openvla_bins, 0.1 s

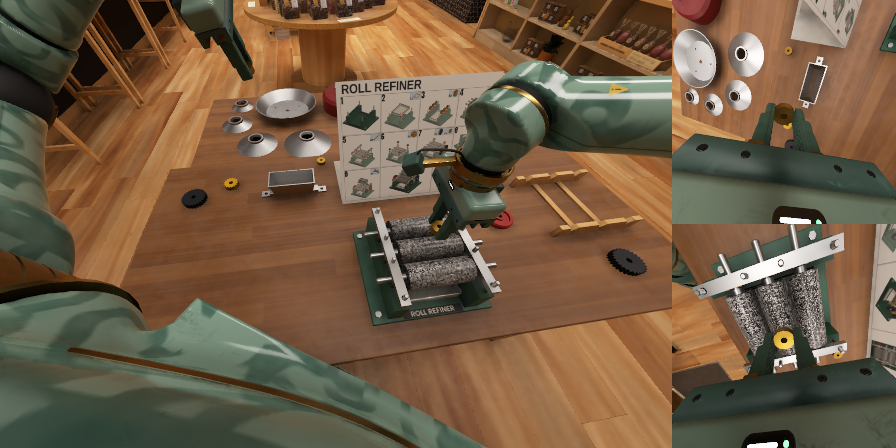R 188 4 407, 0 57 82, -8 -82 57, 25. L -170 -296 418, 15 28 95, 13 95 -30, 25. Base. Camera 1320, 0 -58 -82

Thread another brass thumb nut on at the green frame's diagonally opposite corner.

141 137 122 128 109 102 36 128 128 128 128 128 128 0 128 128 128
